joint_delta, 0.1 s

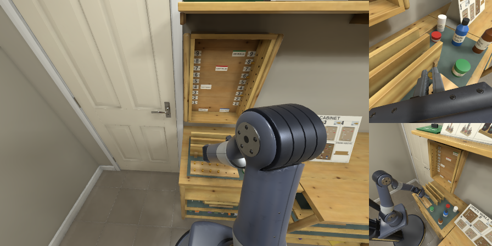R joints -27 30 114 -82 46 -66, 492 39 987, 61 -49 -62, -45 -86 24, 10. Torso joints 528. Base. Camera 22 176 1563, 73 20 -65, 26 -97 0

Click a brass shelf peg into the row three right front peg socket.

R496494450495581327490 B500500500
